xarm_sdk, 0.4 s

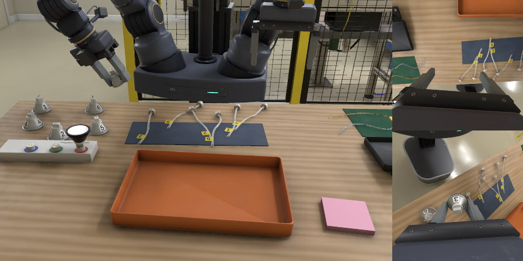R 470 -147 96, -21 47 -86, 30 87 40, 48. L 502 256 179, 0 0 -100, 0 -100 0, 110. Camera 1336 219 450, -86 -16 -48, -18 98 0
right.set_servo_cartesian([469.6, -146.9, 95.6, 155.1, -19.0, 169.6])
right.set_gripper_position(373)
left.set_servo_cartesian([502.4, 256.5, 179.3, 179.9, 0.1, 0.0])
left.set_gripper_position(850)

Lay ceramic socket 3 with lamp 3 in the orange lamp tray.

right.set_servo_cartesian([473.8, -158.0, 106.6, 154.6, -31.8, 157.2])
right.set_gripper_position(298)
left.set_servo_cartesian([501.4, 245.0, 174.6, 179.9, 0.1, 0.0])
left.set_gripper_position(719)
